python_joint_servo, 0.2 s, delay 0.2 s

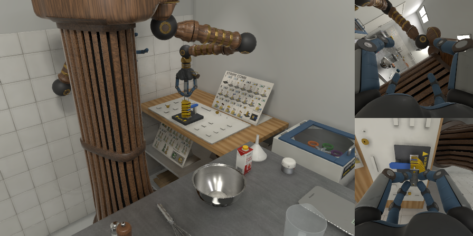R joints 49 78 -115 131 64 -80 -31, 458 -146 1065, 0 0 -100, -46 89 0, 24, tips 0 -21 178, 23 5 176, 4 22 177, -22 -5 177. L joints -48 -36 51 141 136 -82 130, 258 93 1385, -25 -92 30, 38 19 90, 138, tips 0 79 179, 78 0 179, 0 -79 179, -78 0 179. Torso joints 570. Base. Camera -1030 -998 1714, 76 48 -44, 52 -85 -2
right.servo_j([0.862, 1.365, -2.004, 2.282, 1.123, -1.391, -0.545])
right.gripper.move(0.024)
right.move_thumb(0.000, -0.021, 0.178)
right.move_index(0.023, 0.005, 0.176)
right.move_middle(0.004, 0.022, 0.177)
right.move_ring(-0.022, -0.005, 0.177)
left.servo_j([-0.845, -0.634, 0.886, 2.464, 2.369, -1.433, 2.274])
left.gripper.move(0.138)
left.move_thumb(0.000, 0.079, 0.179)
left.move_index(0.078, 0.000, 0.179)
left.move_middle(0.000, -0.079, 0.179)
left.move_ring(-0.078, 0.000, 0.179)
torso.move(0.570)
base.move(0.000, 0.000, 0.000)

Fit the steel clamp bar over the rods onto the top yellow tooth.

right.servo_j([0.859, 1.354, -2.019, 2.270, 1.106, -1.384, -0.547])
right.gripper.move(0.009)
right.move_thumb(0.000, -0.015, 0.175)
right.move_index(0.015, 0.000, 0.172)
right.move_middle(0.000, 0.013, 0.172)
right.move_ring(-0.014, 0.000, 0.172)
left.move_index(0.079, 0.000, 0.179)
left.move_ring(-0.079, 0.000, 0.179)
